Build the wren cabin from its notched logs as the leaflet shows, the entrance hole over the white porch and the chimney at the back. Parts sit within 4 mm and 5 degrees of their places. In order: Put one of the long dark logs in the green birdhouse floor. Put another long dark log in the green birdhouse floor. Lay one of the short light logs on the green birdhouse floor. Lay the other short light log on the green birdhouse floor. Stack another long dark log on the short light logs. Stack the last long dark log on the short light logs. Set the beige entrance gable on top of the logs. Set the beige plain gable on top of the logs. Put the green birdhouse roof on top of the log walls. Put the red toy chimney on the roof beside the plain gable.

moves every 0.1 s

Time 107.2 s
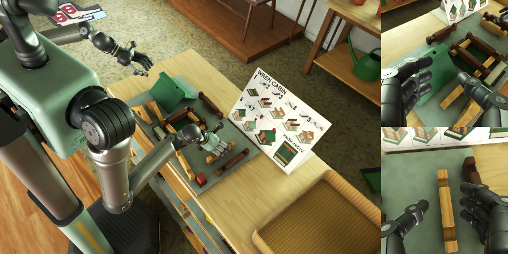C552 R539772434558575532555493417045t500468645i523530647m500530647r477530647e443736352 L451736517580559489486500401036t500528645i523474647m500474647r477474647e322697503

hold
hold
hold
R500509500t500502500i500498500m500498500r500498500
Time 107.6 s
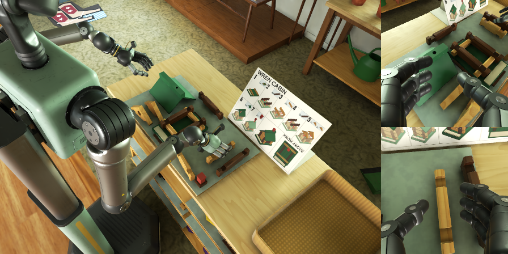C552 R539772433558575533556493417045t500468645i523530647m500530647r477530647e442736352 L451736517580559489486500401036t500528645i523474647m500474647r477474647e322697503

R501519501t500506500i500495500m500494500r500494500 L500499499
R501523501501500500500t500509500i500492500m500491500r500491500
R500523500t500511500i500490500m500489500r500489500
R499519499t500512500i500489500m500489500r500489500
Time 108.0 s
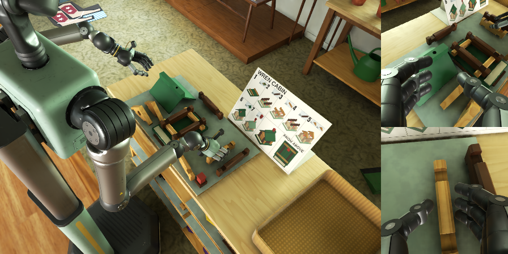C552 R540782434557575533556494417026t500477645i523521647m500520647r477521647e440736354 L451736517580559489486500401036t500528645i523474647m500474647r477474647e322697503

R500514498t500504499i500498500m500498499r500498499
R500508498t500511496i500494498m500494498r500494498
Rt500518492i500491496m500490496r500490496
Rt500522490i500488496m500486496r500488496
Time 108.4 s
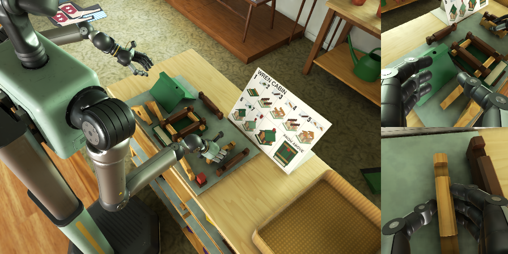C552 R540785434558575533556494417017t500483644i523517645m500517646r477516646e440736354 L451736517580559489486500401036t500528645i523474647m500474647r477474647e322697503

Rt500520491i500490497
R500498499r500489496
R499488499m500487495e504500498
R499477500500499500500e505500496
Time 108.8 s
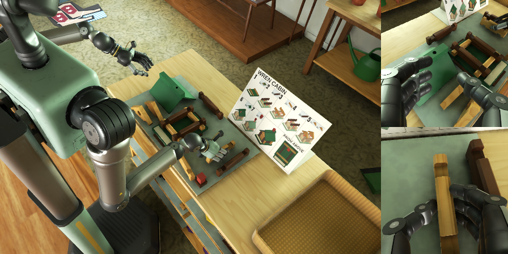C552 R539782434557575533556494417016t500483644i523516645m500517647r477516646e440736354 L451736517580559489486499401036t500528645i523474647m500474647r477474647e322697503

R495467502499495500500
R489465504499491499500
R483472507499487499500
R479483509499483499500
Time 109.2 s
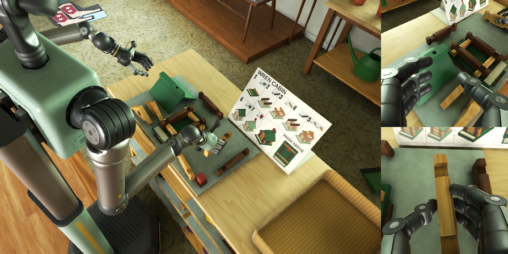C552 R534770437553575540568492427016t500483644i523516645m500517646r477516646e439735351 L451736517580559489486500401036t500528645i523474647m500474647r477474647e322697503

R478490510499481499500
R478494510499481498500e490498501
R478495511499481498500e493499502
R478494511499481499500e496500506
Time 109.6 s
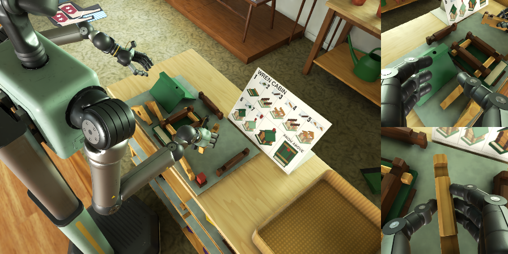C552 R524767442541575552585488449016t500483644i523516645m500517646r477516646e435734351 L451736517580559489486500401036t500528645i523474647m500474647r477474647e322697503

R477494511500481499500e499501508
R478495510500482498500e503502508
R478495511500481498500e508503508
R478494511500481499500
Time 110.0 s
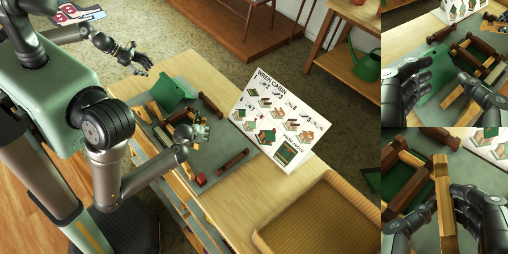C552 R514765447528574561596485475016t500483644i523516645m500517646r477516646e435735353 L451736517580559489486499401036t500528645i523474647m500474647r477474647e322697503

R478494511500481499500
R478495511500481499500
R478495511500481499500
R478495511500481498500e533502495
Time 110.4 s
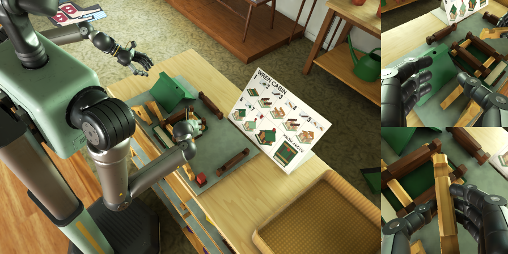C552 R504762452512574567598482502016t500483644i523516645m500517646r477516646e443736355 L451736517580559489486500401036t500528645i523474647m500474647r477474647e322697503

R478494512500481498500e542499485
R479494511501481499500e549496482
R479494511501481499500e550493485
R479495512501481499500e549492489
